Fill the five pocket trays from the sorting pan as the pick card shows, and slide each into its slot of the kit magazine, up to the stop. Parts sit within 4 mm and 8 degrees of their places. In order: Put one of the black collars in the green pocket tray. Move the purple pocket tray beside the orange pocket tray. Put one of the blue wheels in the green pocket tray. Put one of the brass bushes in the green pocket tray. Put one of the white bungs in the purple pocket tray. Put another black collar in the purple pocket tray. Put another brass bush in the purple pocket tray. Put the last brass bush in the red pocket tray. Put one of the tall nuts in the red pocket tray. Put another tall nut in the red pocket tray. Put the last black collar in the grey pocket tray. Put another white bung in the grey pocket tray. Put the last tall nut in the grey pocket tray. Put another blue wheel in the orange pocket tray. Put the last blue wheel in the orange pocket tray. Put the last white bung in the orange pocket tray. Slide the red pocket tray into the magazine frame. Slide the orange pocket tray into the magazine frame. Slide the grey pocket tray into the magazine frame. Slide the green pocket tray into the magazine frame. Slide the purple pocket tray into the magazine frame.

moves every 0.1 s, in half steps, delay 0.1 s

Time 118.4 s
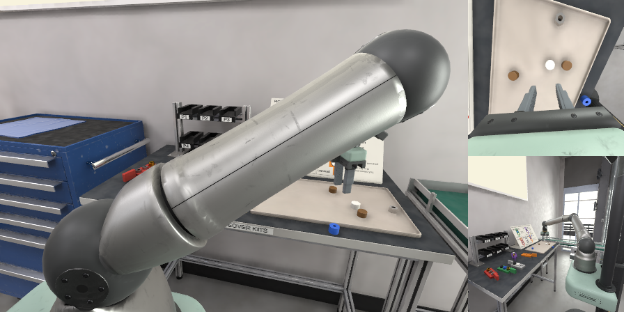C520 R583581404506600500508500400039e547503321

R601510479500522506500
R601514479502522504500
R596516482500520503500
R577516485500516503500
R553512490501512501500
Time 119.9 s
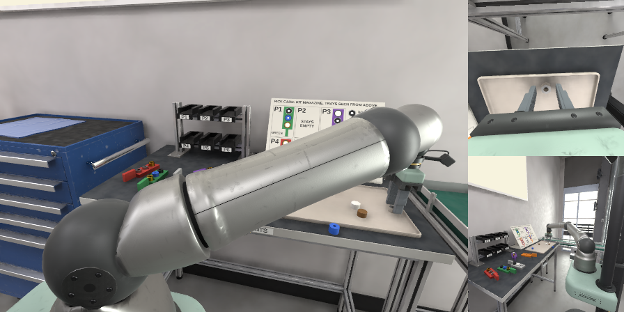C520 R615593398500600500482500402039e554525332

hold
R500500500500500500461
hold
hold
hold
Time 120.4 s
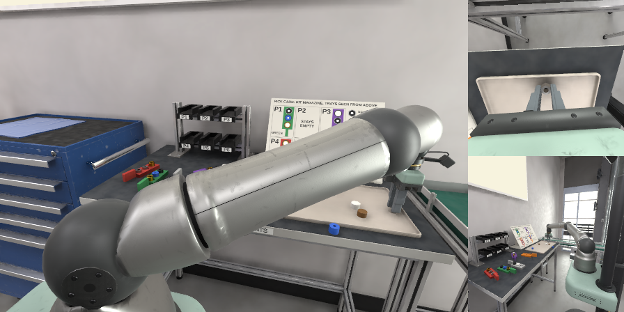C520 R615593398500600500482500402018e554525332

R499488501
R496466502500498500500
R485450502500494500500e494474489
R469448504500488500500e494464480
R470460502500488500500e494468483
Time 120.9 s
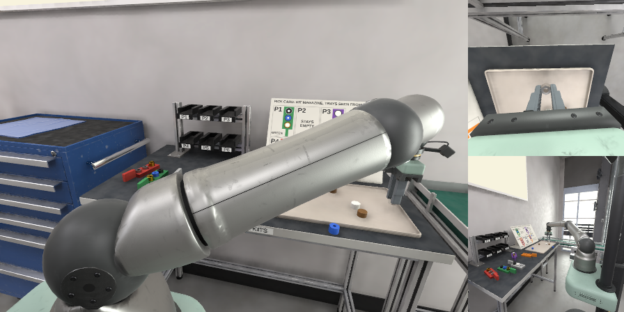C520 R613585398500600500485500401018e553522331

R486482500e497486492
R497498500500498500500
hold
hold
R475500504500496500500
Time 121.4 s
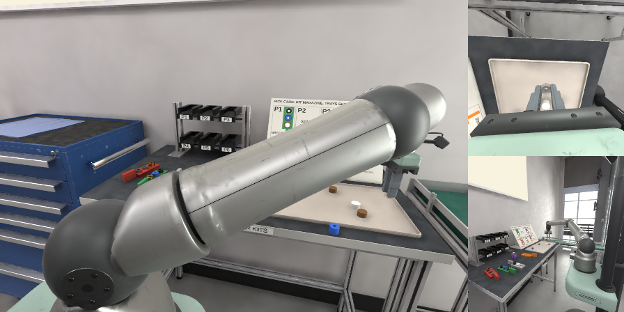C520 R610581398500600500489500401018e552517329

R445500509500492500500
R421498511500488500500
R403500513499484501500e488460469
R394500514499482501500e488462472
R394500516501482501500e485464481
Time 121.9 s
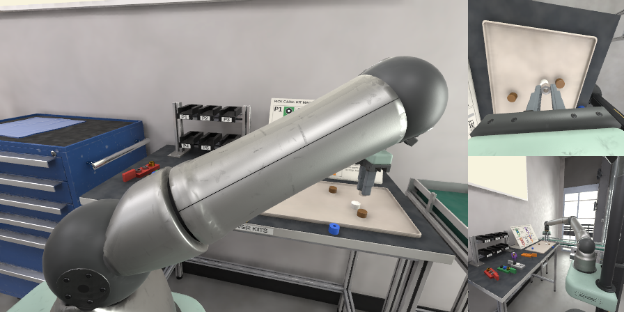C520 R591582401501600500500500400018e550509323

R396500515501484501500e483466486
R394500514499484501500e481468494
R394498514499482501500e483470501
R394500516499482501500e482472505
R396500515500484500500e482476508
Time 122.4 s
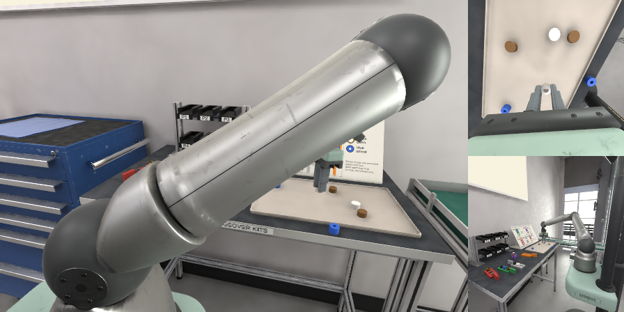C520 R561582405501600500517500401018e545499320

R394500516501484501500
R394498514500482503500
R396500515499482501500
R396500515500482500500e481484526
R393500515500482500500e483488530
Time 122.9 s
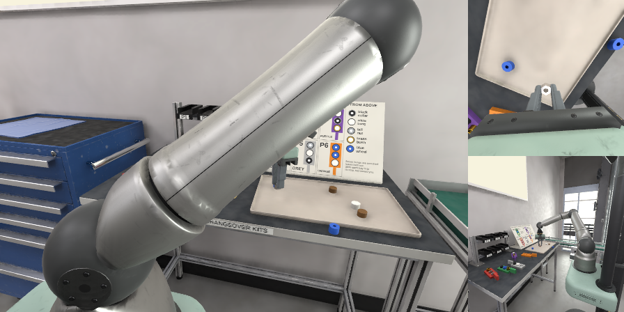C520 R532582409500600500533500406018e539493324

R394500514500484500500e480488533
R396500515499484501500
R396500515500482503500
R394500516501482501500
R396500515500484500500e473496549
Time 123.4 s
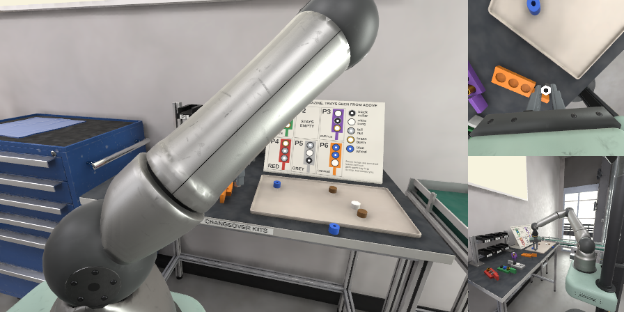C520 R503582414500600500548500412018e533489334

R394500514500484500500e472500553
R394500514500482500500e468500555
R394500514500482500500e464502556
R396504515499484501500
R396506515499484501500
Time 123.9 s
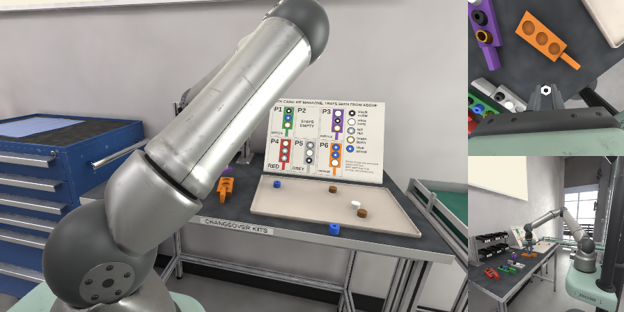C520 R473582417501600500562499421018e524489349

R396510515501482501500
R401512515501484501500e455516560
R421512511500488500500e464518551
R445510509500490500500
R472504504
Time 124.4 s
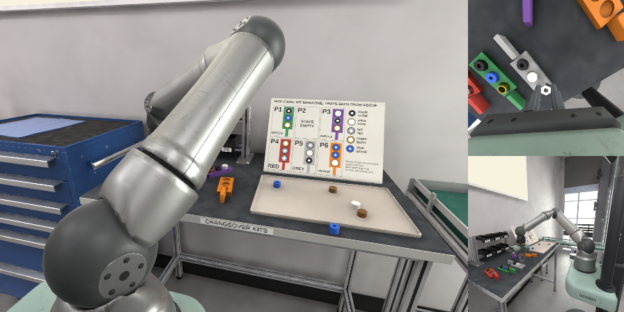C520 R448585421501600499572499431018e512492365

hold
R500500500
hold
R500502500
R500518500
R500534500
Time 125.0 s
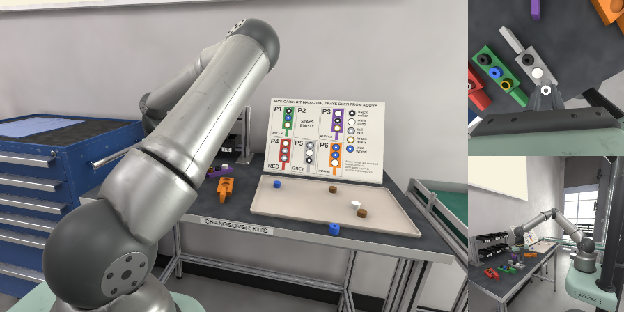C520 R446585421500600500573500432018e510493368

R500532500
R501520499
R501510499
R501504501500500500514
R500500500500500500512
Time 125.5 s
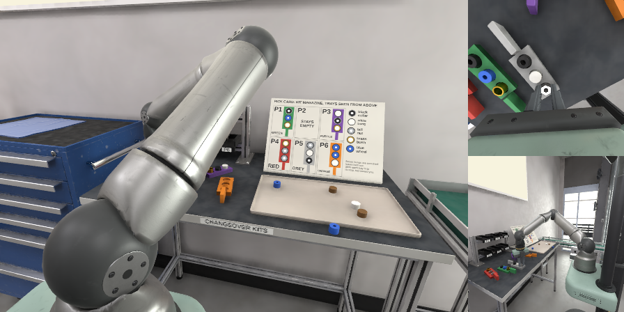C520 R446592421500600500573500432018e510495370

R500500500
hold
hold
hold
R500496500
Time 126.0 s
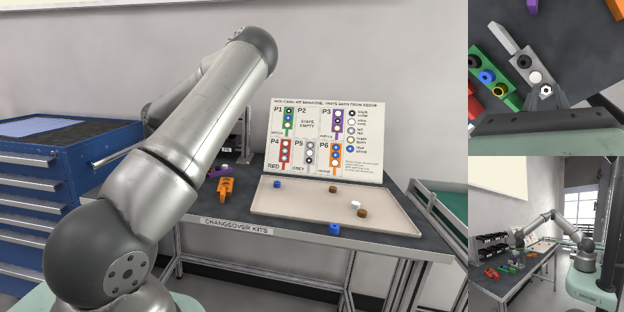C520 R446592421500600500573500432030e510495370

R500476500
R508456497
R538450486501506499500e522472455
R566458474503510497500e537468436
R585476467503512497500
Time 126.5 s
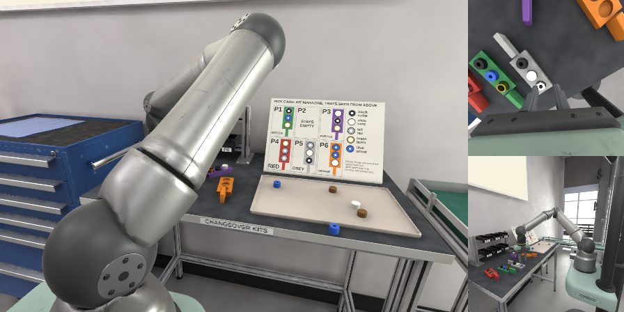C520 R452583419501600501571500430030e512491364

R592492466501514499505
R596500464501516499500
R595500463503514497500e536482427
R595500463501514496497e533486427
R596500464501514496500e527488427
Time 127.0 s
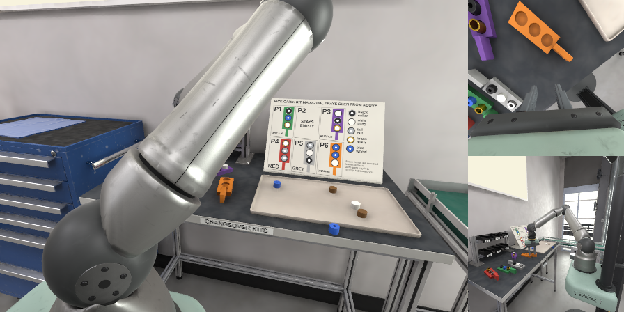C520 R477581409503600503561500421035e523484344

R595500463501514496500e523490428
R595500463501514496500e519492430
R595500463503514497500e517494431
R594500464503514497500e515496434
R596500464501516496500e511498439
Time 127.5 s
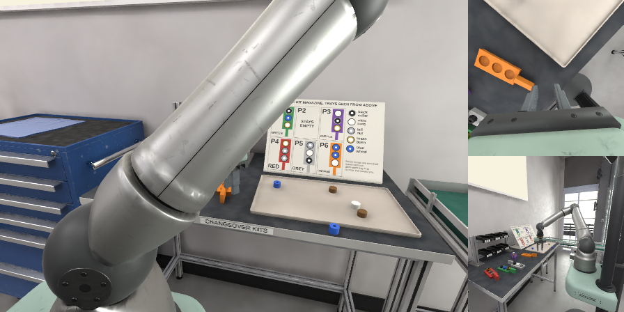C520 R504581399507600504550500413032e529482324

R596500464501516496500e508500442
R595500463501514496500e508502445
R594500464501514496500e508504450
R595500466501514496500e507506454
R596502464501514496500e507506457
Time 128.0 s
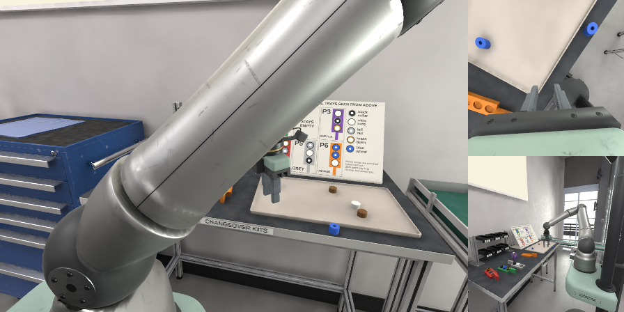C520 R530581389511599505537500407032e532482307

R595506463501514496500e509510461
R595508463500514494500e510514466
R594512464500514494500
R588514467501514496500
R571512473501512496500
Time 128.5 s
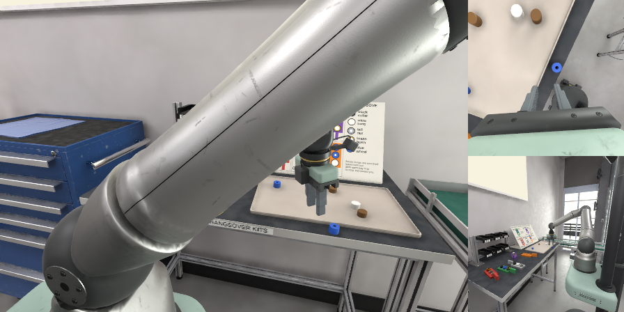C520 R557583379515599503524500403032e535486297

R547510481500508497500
R525506491
hold
R500500500501500499500
hold
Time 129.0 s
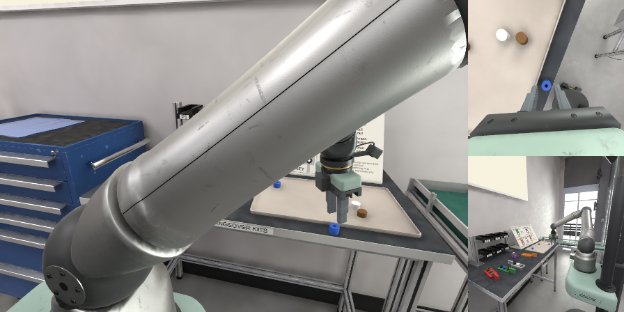C520 R566585376517599503519500402032e537488295

hold
R500520500e511512502
R499538499e519520506
R500536500
R499520501
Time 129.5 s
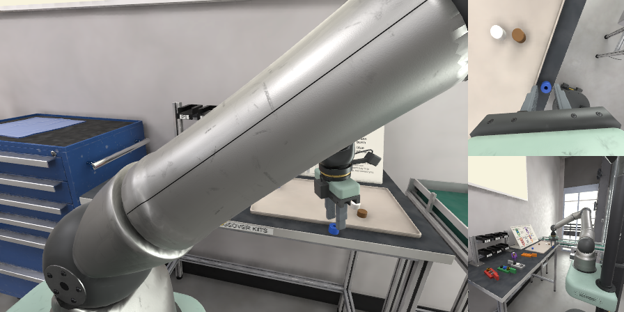C520 R566590375517598503519500402032e539490295

R500510500
hold
R500502500
R500500500500500500468
R500500500
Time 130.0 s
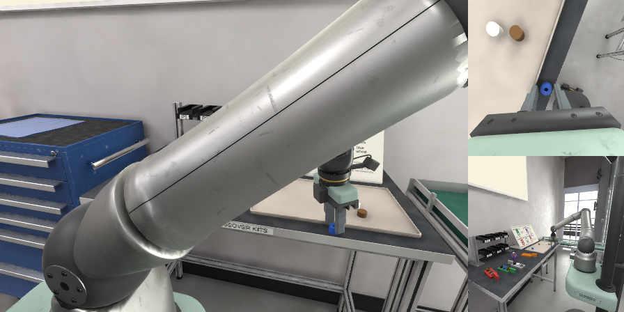C520 R566592376517598504519500402032e540491296

hold
hold
R500496500
R497476503
R493456507
R484448515
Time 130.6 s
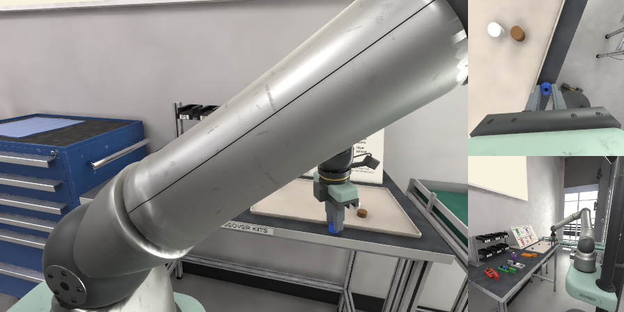C520 R565590376517598504520500402022e539490296

R477454522
R482472516
hold
hold
hold
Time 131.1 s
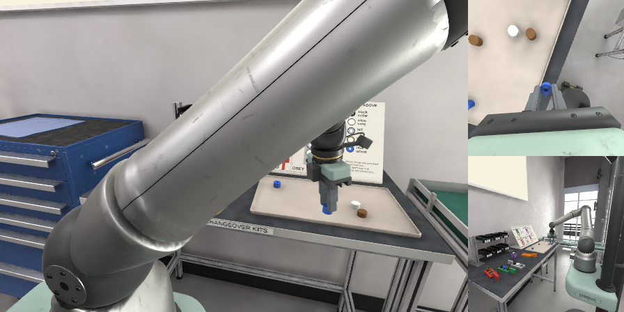C520 R562581379517598503519500402022e535485297

R482500516e503504511
R464500535
R445500553
R433500563
R427500569e498498567
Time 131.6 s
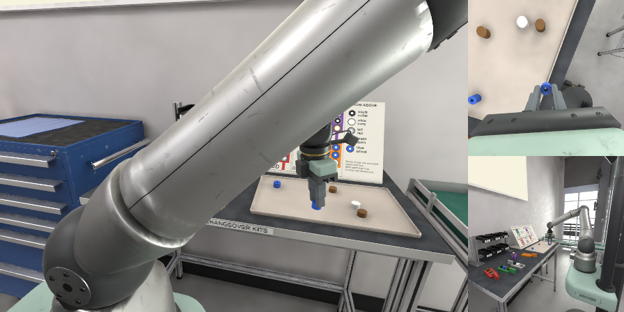C520 R554581386517598503519500402022e535485303

R426500571e500502568
R427502569e495504570
R426500568e491506571
R426500571
R426500571
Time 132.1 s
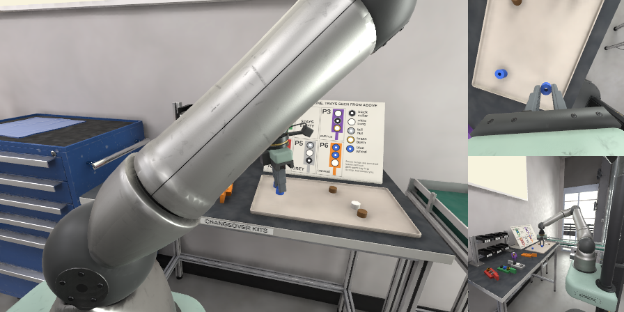C520 R534581405517598503519500402022e533485322

R427500569
R426500568e483518574
R426504571
R427508569
R427510569
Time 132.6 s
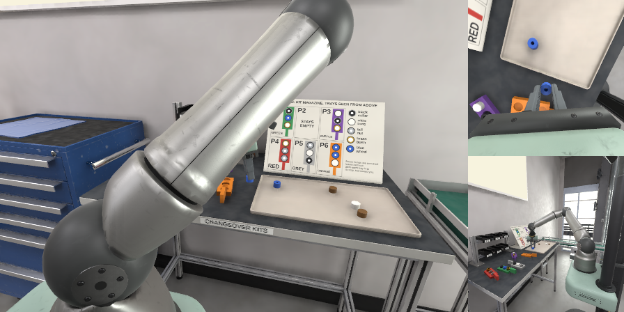C520 R514581425517598503519500402022e528489343

R432514565
R447512549e479526555
R464508532
R482504519
R493502507
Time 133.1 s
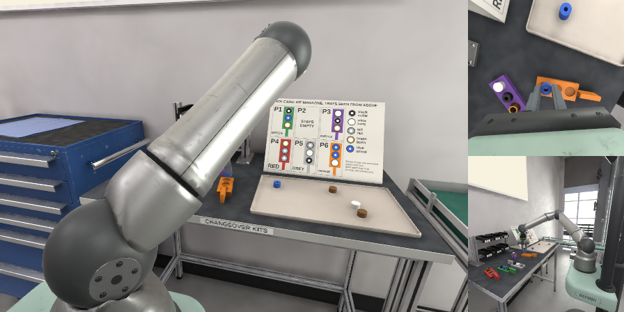C520 R498584440517598503519500402022e521495360

R499500501
hold
hold
hold
R500516500
